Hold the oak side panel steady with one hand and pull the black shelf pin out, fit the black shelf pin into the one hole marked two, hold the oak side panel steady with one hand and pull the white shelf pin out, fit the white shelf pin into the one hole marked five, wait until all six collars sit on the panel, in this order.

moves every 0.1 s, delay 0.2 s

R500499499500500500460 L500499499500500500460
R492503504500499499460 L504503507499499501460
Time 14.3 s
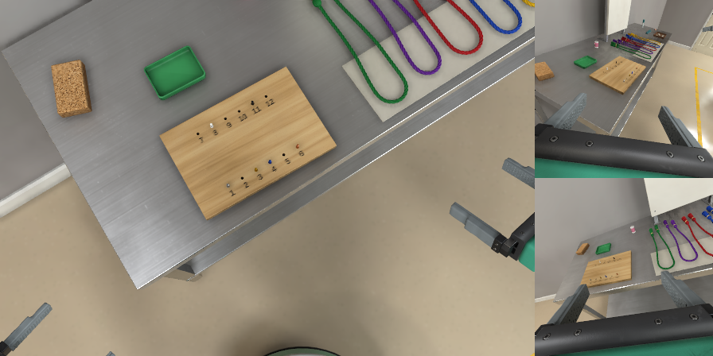C577 R579679293438541566577521560110e624737211 L434692241553537577582501443110e410738133

R481509511499498497460 L511509520497497501460
R471514519499497496460 L516514531496496501460
R465518523499497496460 L520517538495496502460
R462519525499497496475 L521518541494495503463e516500535
R461519525499497495500 L522519541494494503500e519500536
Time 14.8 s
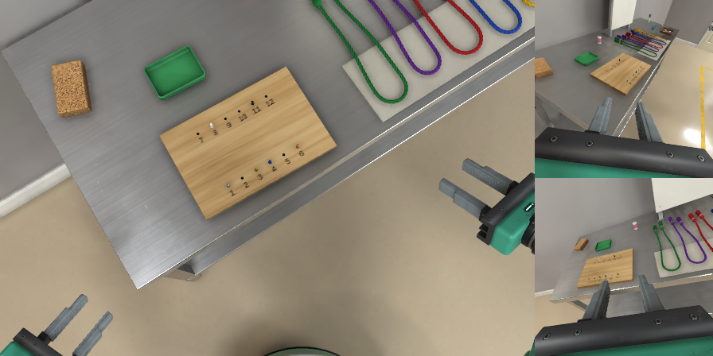C577 R567686301437546563576518562023e623736217 L441698254548543577585500447017e413738143

R460519525499496495500 L522519541494494503500e519498535
R460519524499496495500 L522519541494495503500
R460519524499496495500e485496528 L522519541494494503500
R461519525499496495500e481496529 L521520541494494502500
R460519525499496495500e480495529 L520520541494494502500
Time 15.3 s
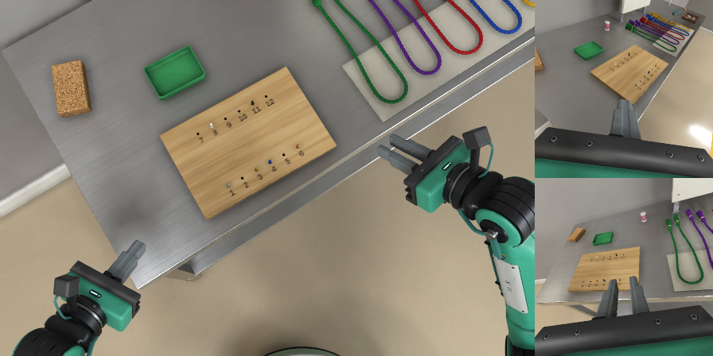C577 R543698317438554557572512568018e619733231 L455710280536555575590499457000e424736163

R460519525499496494500e478494529 L520521541494494503500
R461519525499496494500e474495528 L520523540494494503500
R461519525499496495500 L518524540494494503500
R460520525499496495500 L517525539495495503500
R461521524499496495500 L516526537495495502500e507478529
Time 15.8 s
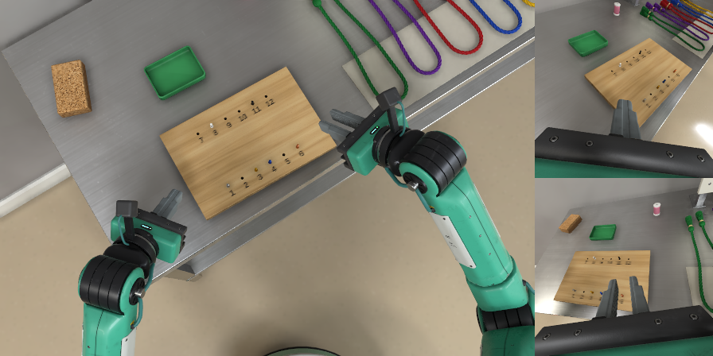C577 R523709331440562551568507573018e606730246 L465722302527565571594499466000e436730181

R462523524499496495500 L513524531495495502500e494473526
R462524524499496495500 L507520523495495502500e491473522
R464526522499497495500 L503513513497497501500e494481515
R467528521499497496500 L500505504e498492506
R473527516499497496500 Le500498502
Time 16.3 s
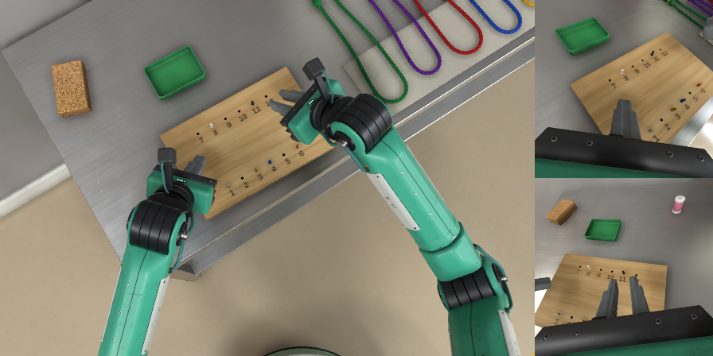C577 R502723345443569545563502577018e588727257 L471734318518572567596500473000e435718193

R481523511500497496500
R489515506500498497500
R496505502
hold
hold
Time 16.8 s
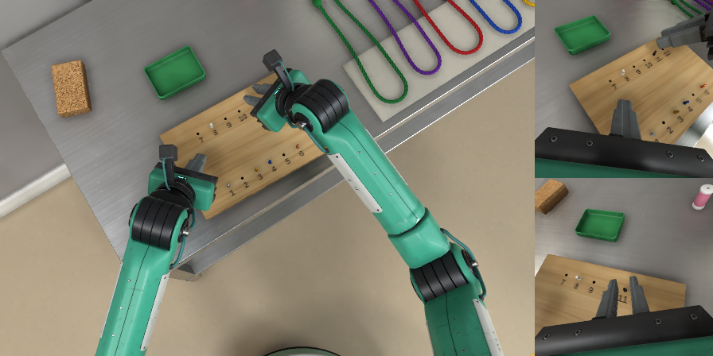C577 R493734351446573541560500580018e579725260 L471735318519572567596500473000e435718193

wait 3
R499498498 L500498498
hold
R500498498 L500498498
hold
hold
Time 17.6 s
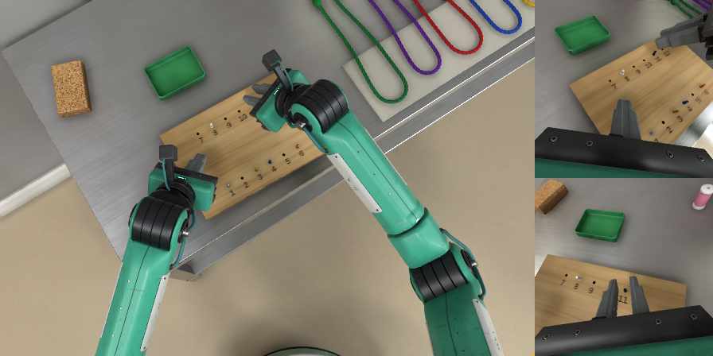C577 R493734351445573541560500580018e579725260 L471735317519572567596500473000e435718193

R498508499 L501507501
R496517499 L503514504
R496516499 L503516504e501497503
R499510499 L502515501e495494502
R500505498 L499512499e496496501
R500503498 L500508499
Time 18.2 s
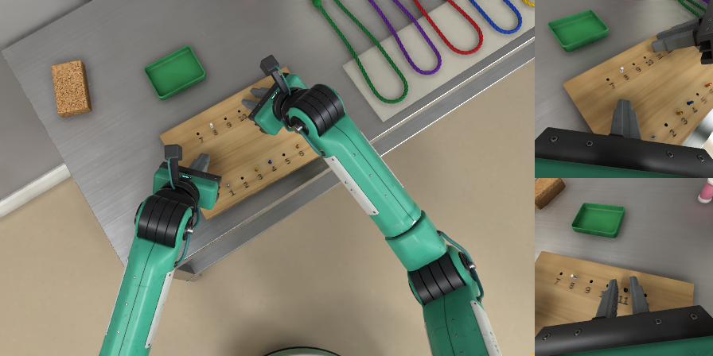C577 R492740351445573541560500580018e579727259 L473741319518572567596500473000e435717194

L500508499
L500511499
L500512499
hold
hold
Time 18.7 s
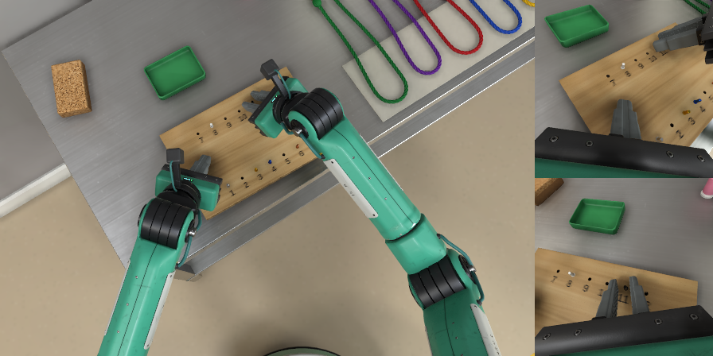C577 R492741351445573541560500580018e579727258 L472743319519571568596500473000e435717193

hold
R499499500
hold
R499500500
R499500501
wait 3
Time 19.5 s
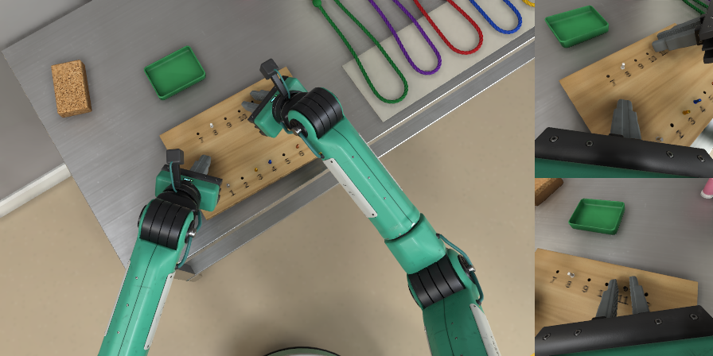C577 R492741351445573541560500580018e578727259 L472743319519570569596500473000e435717193

R500500500500500500482
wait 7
R500500499
hold
hold
R500497499
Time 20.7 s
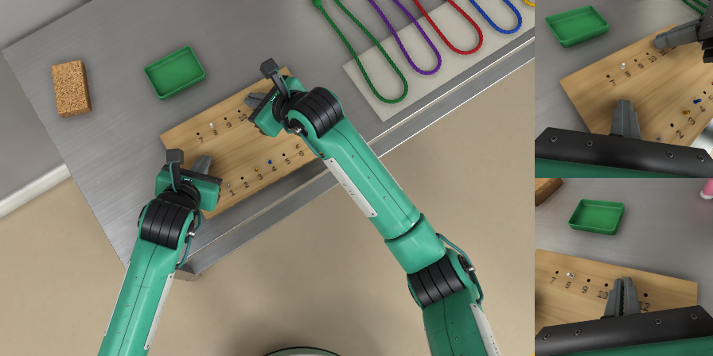C577 R492741351445573542560500580003e578727259 L472743319519570568596500473000e435717193

R500494499
R500490499
R500486499e497499502
R500484499
R500490499
R500496500
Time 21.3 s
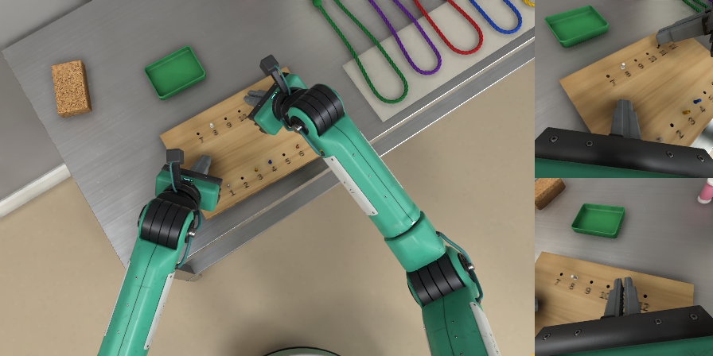C577 R492737351445573541560500580003e578726260 L473743319519570568596500473000e434717193

hold
hold
R498498487
R496496473
R495496463
R494498458
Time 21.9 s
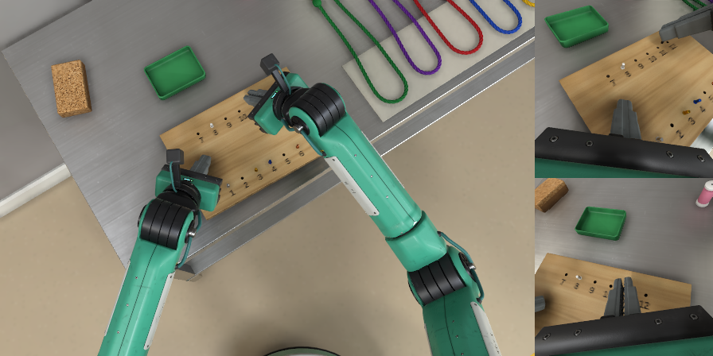C577 R492735347445573542560500580003e580728258 L473743319519570568596500473000e434717193

R493500456e505515481
R493500457e504515480
R494500458e504513482
R495502461
R496506470
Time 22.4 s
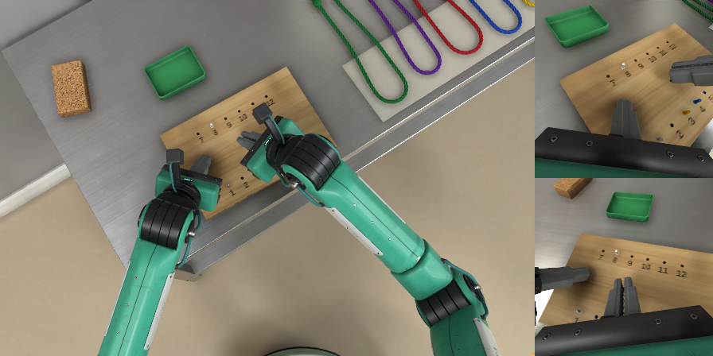C577 R489734321445573542560499580003e584736247 L473743319519570568596500473000e435717193

R496508480
R498508490
R499506497
hold
hold
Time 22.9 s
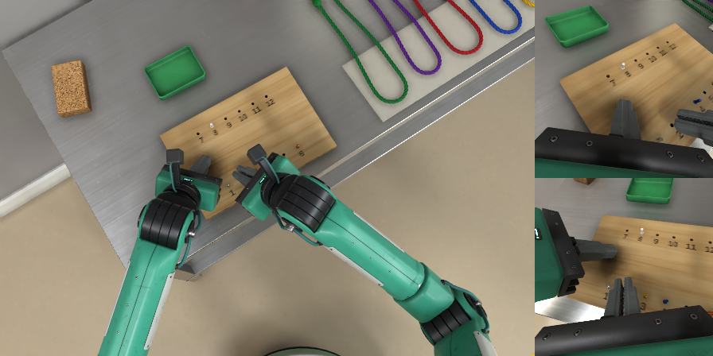C577 R487738312446573541560500580003e586739242 L473743319519570568596500473000e435717193

hold
R500502501
R500504501
R500506501
R500506500
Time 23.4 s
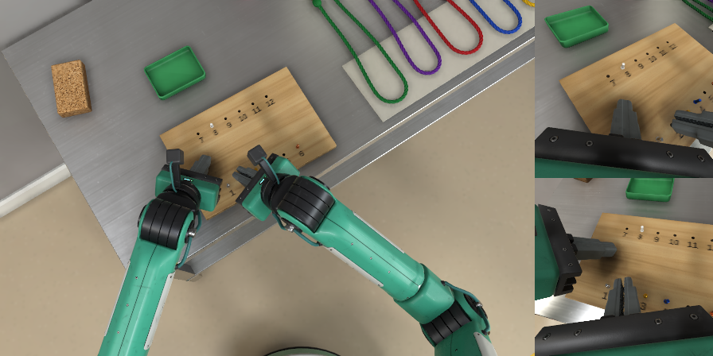C577 R487739312445573541560500580003e586739241 L473743319519570568596500473000e435717193

R500504500
hold
hold
R500505500
R500508500
R500510500
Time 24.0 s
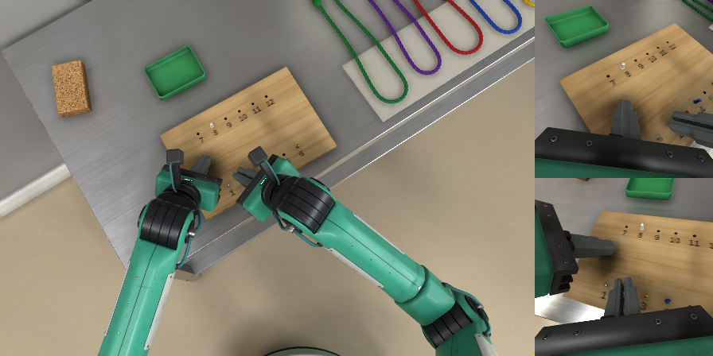C577 R487740312445572542560500580003e587740241 L473743319519570569596500473000e435717193

R500512500
R500510500
hold
hold
R500505500
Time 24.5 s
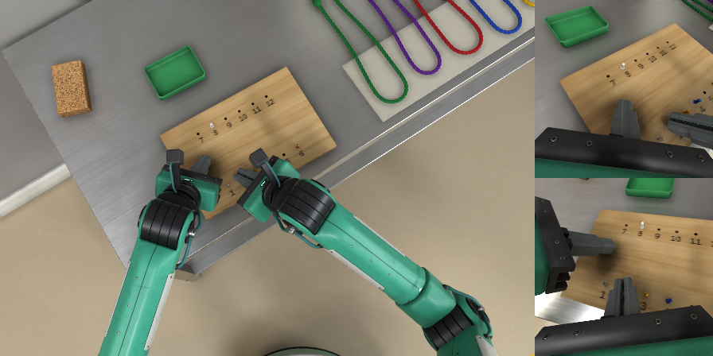C577 R487742312445572542560499580003e587740240 L473743319519570569596500473000e435717193

R500501500498500499515
hold
R500500500
hold
R500498500
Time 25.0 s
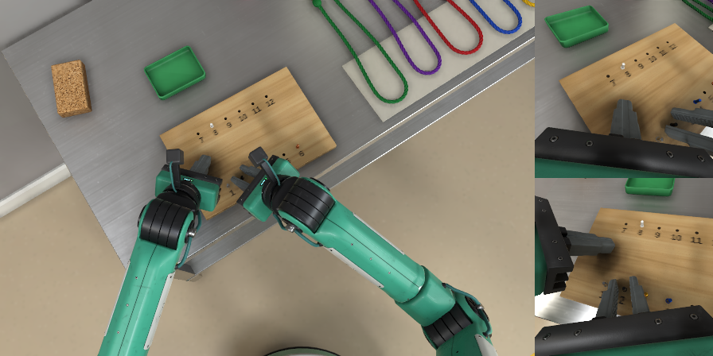C577 R487742312445573541560500580018e587740240 L473743319519570568596500473000e434717193

R500493500
R498488502
R493486511
R488487521e480493516
R482492531
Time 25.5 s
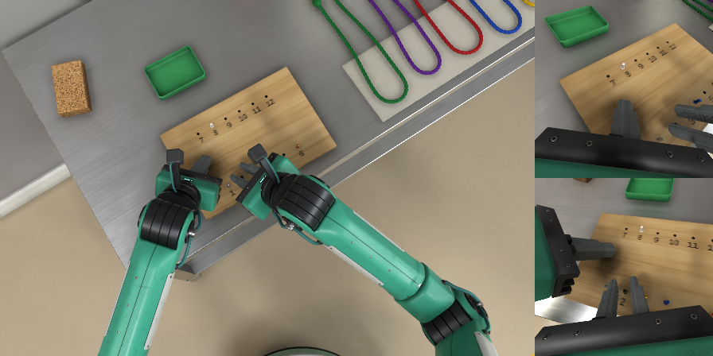C577 R486737314445573541560500580018e585738244 L473743319519570569596500473000e435717193

R477497537
R477500540
R478502538
R484506529
R489511518501500500500
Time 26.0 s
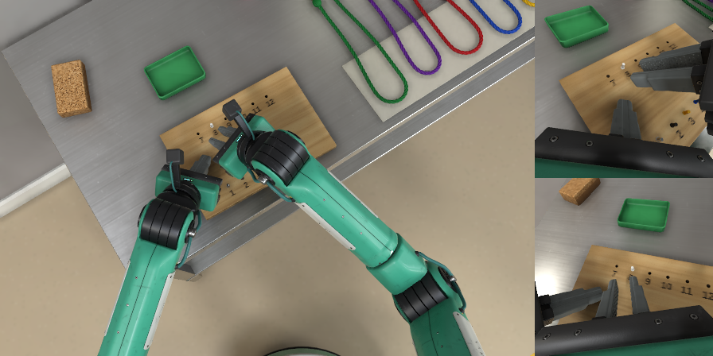C577 R475736334445573541560501580018e570731255 L473743319519570568596500473000e434717193

R495512509e491500499
R499509503
R500506500
R499504499
R499503499
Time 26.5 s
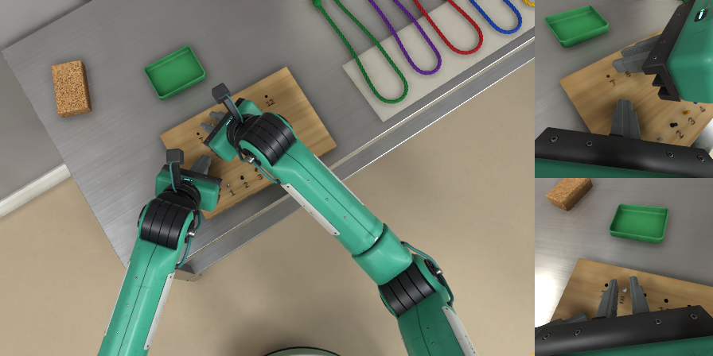C577 R472741339445573541560500580018e566730256 L473743319519570568596500473000e435717193

hold
hold
hold
R500500500500500500482
hold
hold
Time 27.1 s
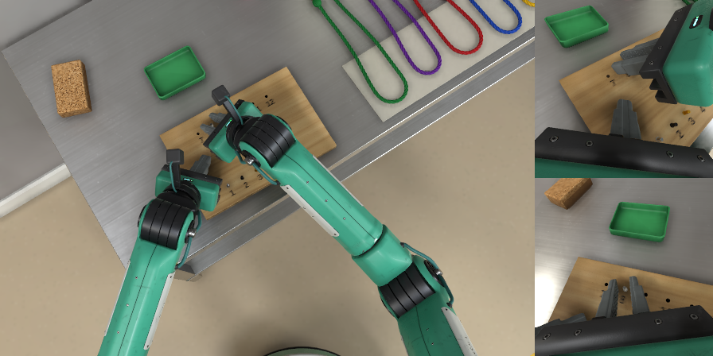C577 R471741339445573541560500580008e566730256 L473743319519570568596500473000e435717193

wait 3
R500497500
R500494500
R500489500
R500485500
R500485500
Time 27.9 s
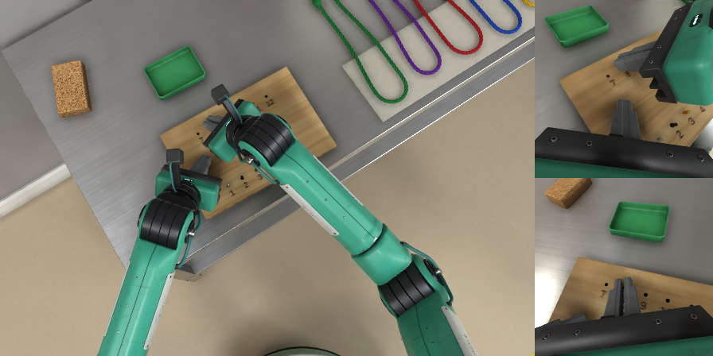C577 R471739339445573541560500580003e566730256 L473743319519570568596500473000e434717193

R500492499
R500497500
hold
hold
hold
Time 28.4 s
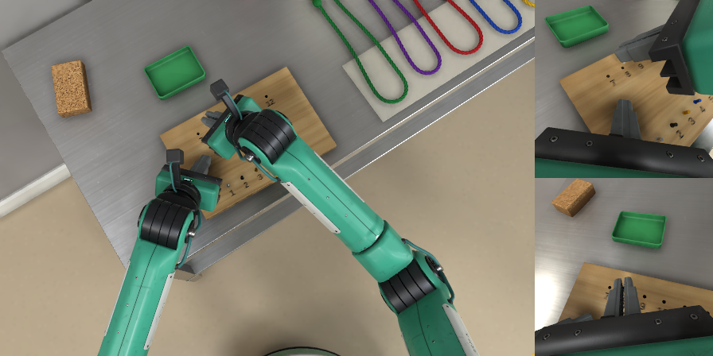C577 R472736339445573541560500580003e566728257 L473743319519570568596500473000e435717193

R512498494
R525496489
R534496486e529509490
R539498484e532509487
R540500483
R540500483
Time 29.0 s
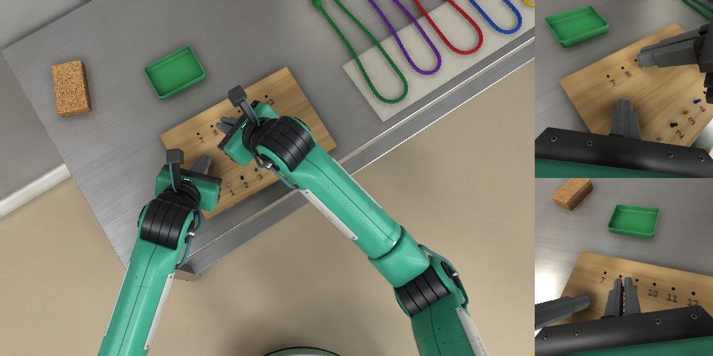C577 R483734334445573541560500580003e579732253 L473743319519570569596500473000e434717193

R539501483
R536503484
R527506488
R518508493
R509508497
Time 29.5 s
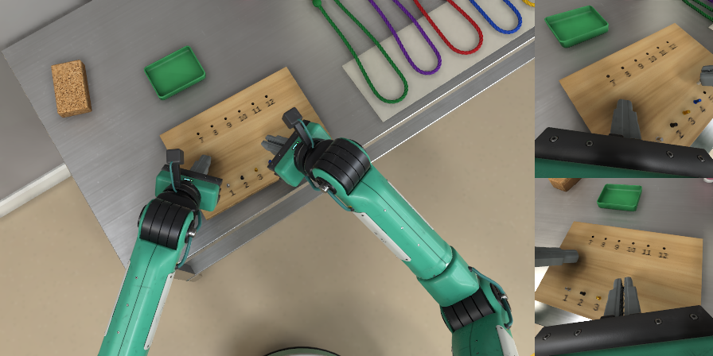C577 R505735325445573542560500580003e599734245 L473743319519570569596500473000e434717193

R502506499
hold
hold
hold
R500502500e496503498
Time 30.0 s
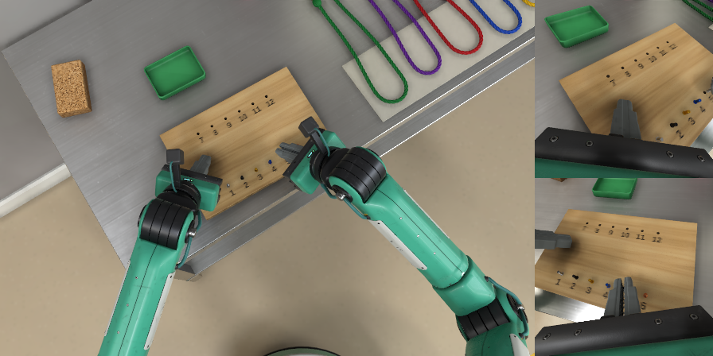C577 R508738324445573541560500580003e601734243 L473743319519570568596500473000e435717193

R500504500
R500506500
R500506500
hold
hold
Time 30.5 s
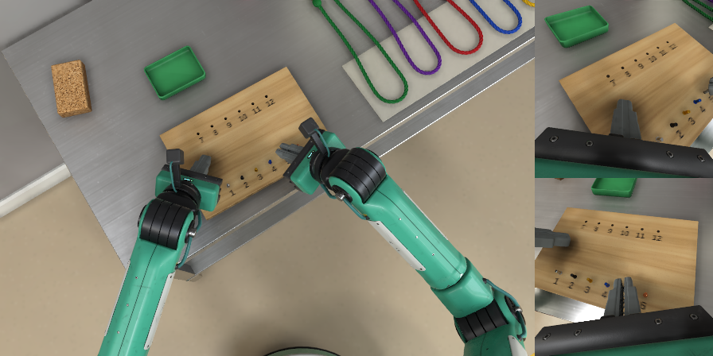C577 R508740324445572541560500580003e601735241 L473743319519570568596500473000e435717193

R499506500
R499508500
R500510500
R500512500
hold
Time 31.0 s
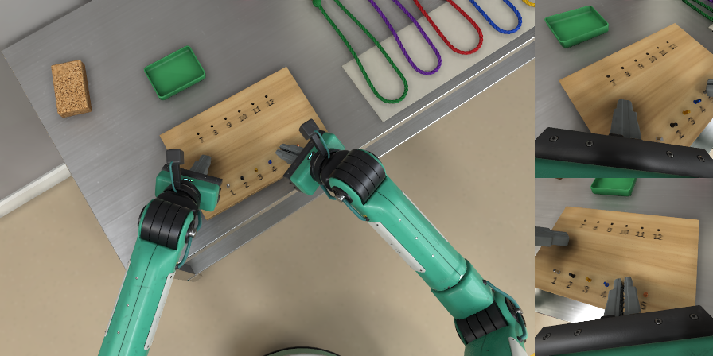C577 R508741324445572542560500580003e601736241 L473743319519570569596500473000e435717193

R500509500
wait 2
R500505500
R500501500499500498515 L500511499
R500500499499500499500 L500504499
R499498500 L499495497
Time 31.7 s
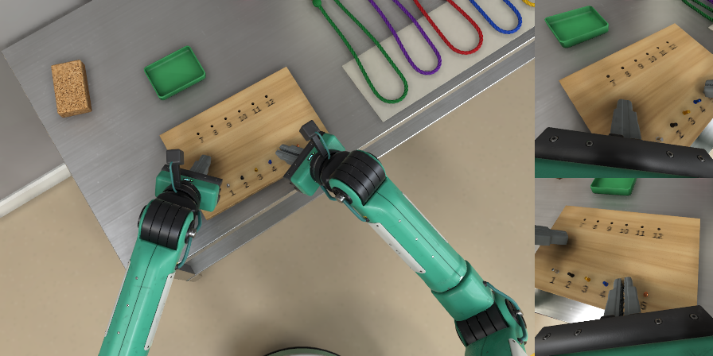C577 R508742324445572542560500580004e601736241 L473743319519570569596500473000e435717193

R499492499 L497483489501499500500
R500483497 L495470479506499499540
R505473493 L492468466508500498540
R511466490500500500540 L489471459508501498540
R518463486500500500540e512491505 L488474456508501498540
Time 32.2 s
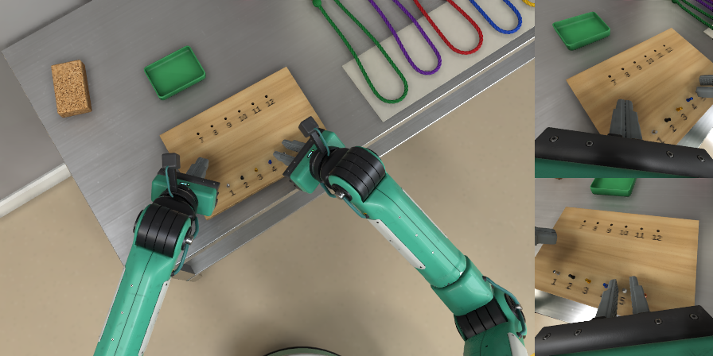C577 R509736323445573541560500580018e602734243 L470733311519566573597500474032e427721186

R523463482500500500538e516491502 L489478456508500497530
R522469482e516492501 L491483462508500497500
R518477485e513493500 L493487471507500498500
R510489492 L496494485504500499500
R503497498 L499498495
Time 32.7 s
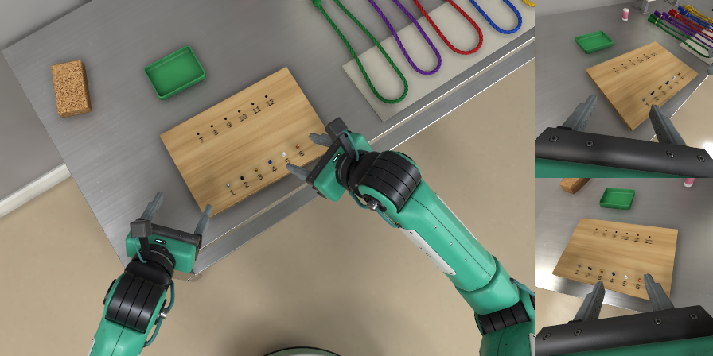C577 R519719316445572542560500580060e611729243 L465723291522555581597500474081e417730167

L499500499
hold
hold
hold
R500498497
